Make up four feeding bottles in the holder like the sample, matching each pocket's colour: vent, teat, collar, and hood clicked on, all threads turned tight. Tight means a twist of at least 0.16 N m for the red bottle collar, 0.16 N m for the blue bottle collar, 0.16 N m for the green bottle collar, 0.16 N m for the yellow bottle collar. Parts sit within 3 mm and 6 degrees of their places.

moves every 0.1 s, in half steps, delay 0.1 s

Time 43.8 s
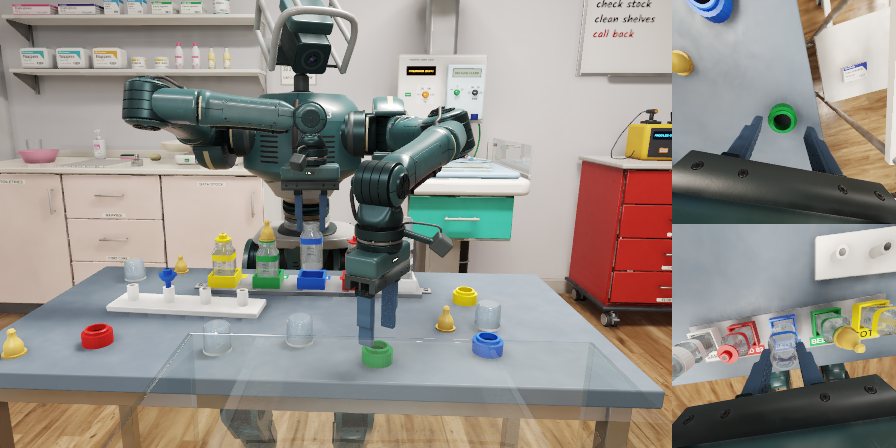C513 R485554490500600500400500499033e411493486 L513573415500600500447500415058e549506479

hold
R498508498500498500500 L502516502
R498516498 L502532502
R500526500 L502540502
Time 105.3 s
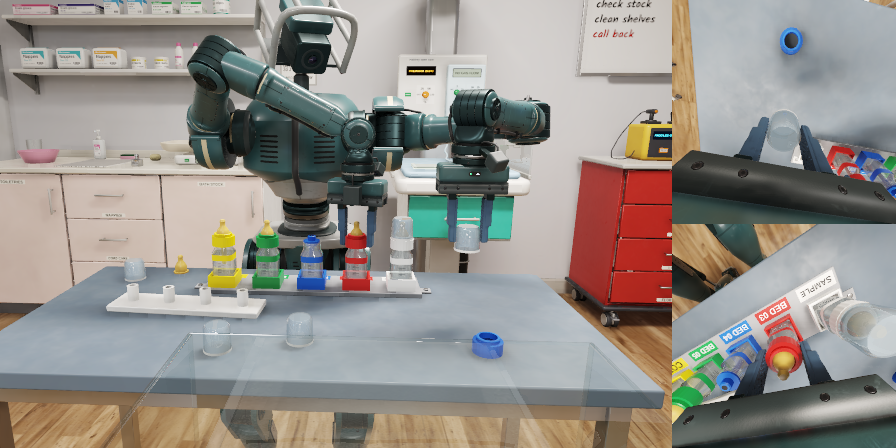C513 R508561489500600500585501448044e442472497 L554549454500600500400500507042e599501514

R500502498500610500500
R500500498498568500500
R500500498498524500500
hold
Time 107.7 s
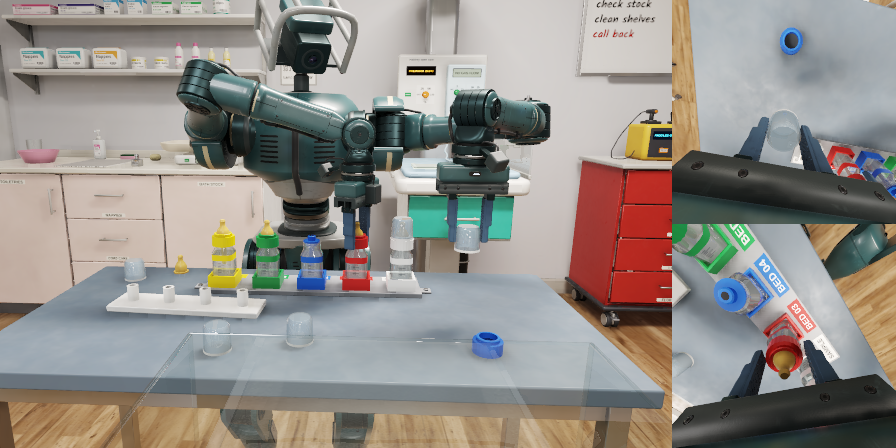C513 R508561488500600500529500596054e435486489 L554549454500600500400500507042e599501514

R500500500500392500500
R500502500500392500500
R500500502500392500500
R500500500500398500500
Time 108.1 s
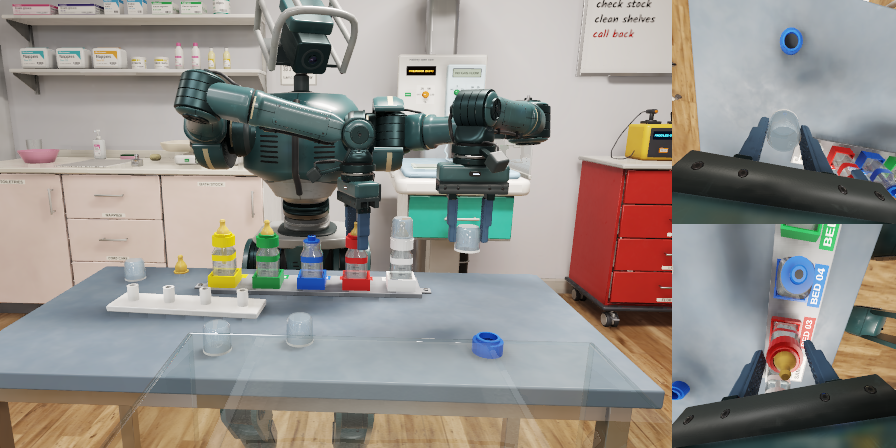C513 R508561488500600500450500587054e434491487 L554549454500600500400500507042e599501514

R500500500500426500500
R500500500498462500483
R500500500500486500500
R500500500500496500500
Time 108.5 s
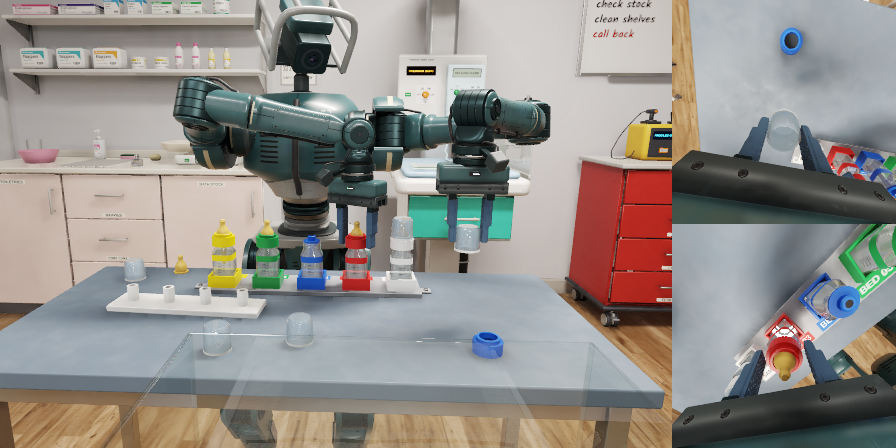C513 R508561488500600500417500555050e434493487 L554549454500600500400500507042e599501514

hold
R500500500500508500500
R500500500500548500500e503484505
R500502500500590500490
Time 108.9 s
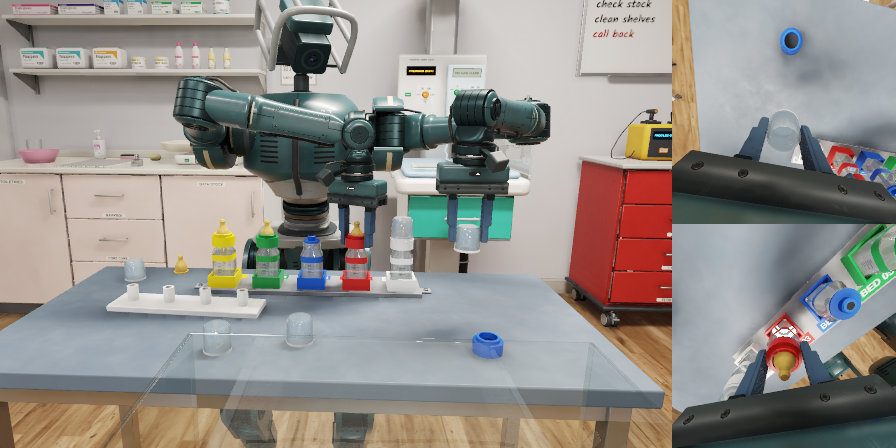C513 R508561488500600500420500560044e434491487 L554549454500600500400500507042e599501514

R500502500500608500500
R500502500500612500500
R502502500502612500500
R502502500502612500500
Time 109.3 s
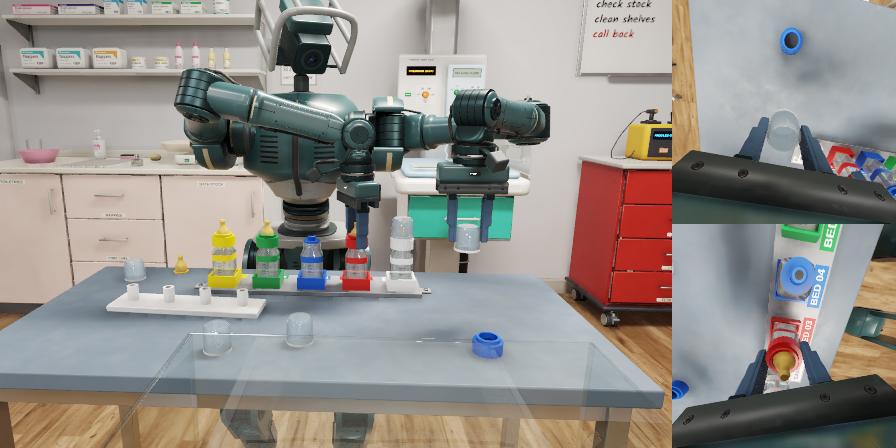C513 R508561489500600500488500599044e435488488 L554549454500600500400500507042e599501514

R502502500500614500500
R500502500500614498500e506474509
R500502500500612498500
R502502500500612498500
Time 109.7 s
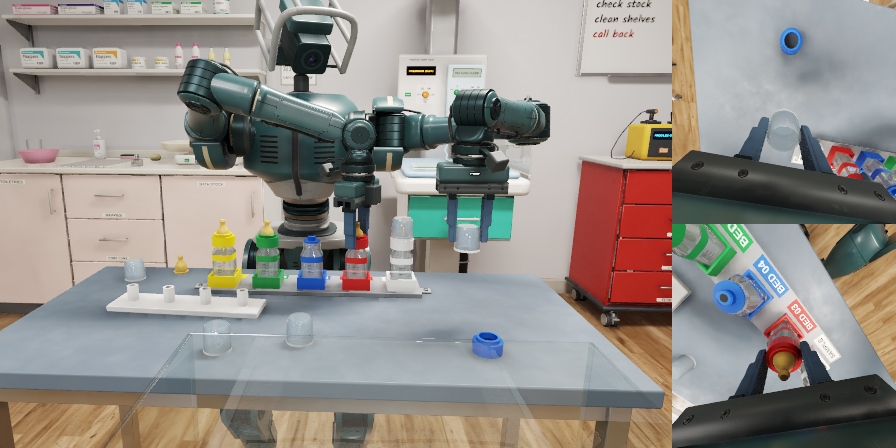C513 R508561489500600500567500575044e437482491 L554548454500600500400500507042e599501514

R502502498500612500500
R502502498500614498500
R500502498500614498500
R500502498500612498500e514468519
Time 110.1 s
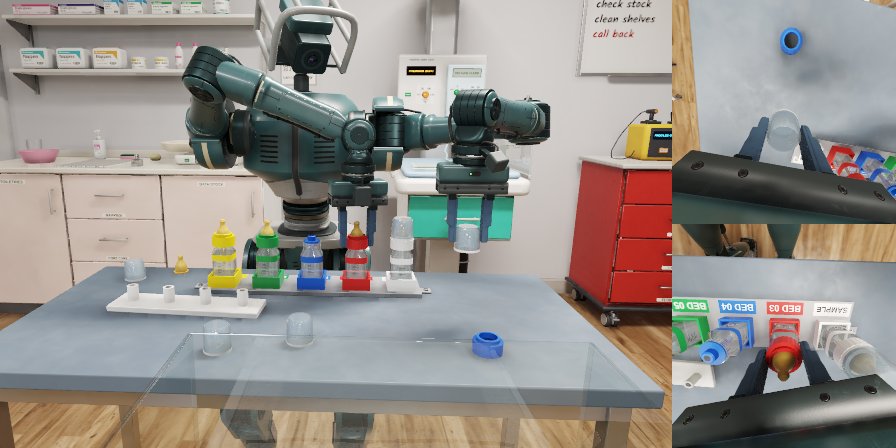C513 R508561489500600500600500499044e439477493 L554549454500600500400500507042e599501514

R502502498500612498500
R502502498498610500500
R502502498498594500500
R500502498498572498500
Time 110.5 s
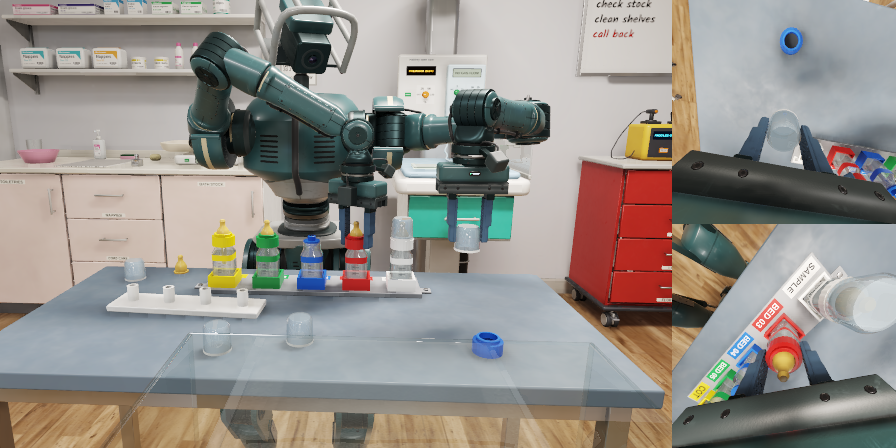C513 R508561489499600500568501427044e443471498 L554549454500600500400500507042e599501514

R500500498500556498500
R500500498500542500500
R500500498498526500500
hold
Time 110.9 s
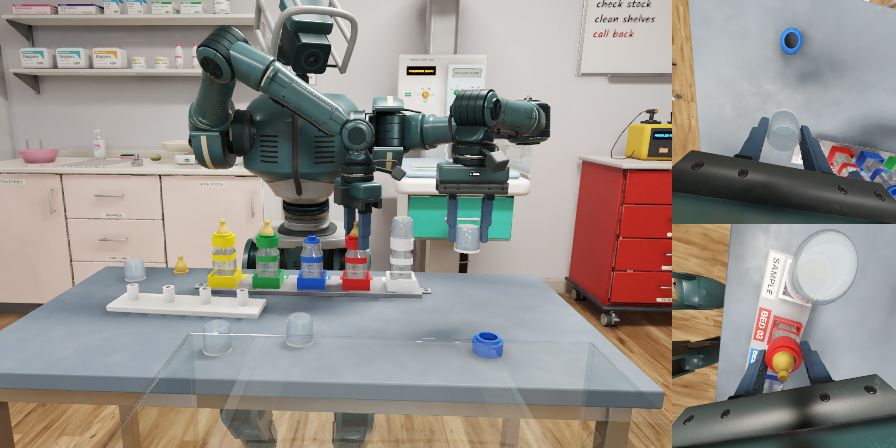C513 R508561489500600500540500408044e444468500 L554549454500600500400500507042e599501514

hold
R502500500500502500514
hold
hold
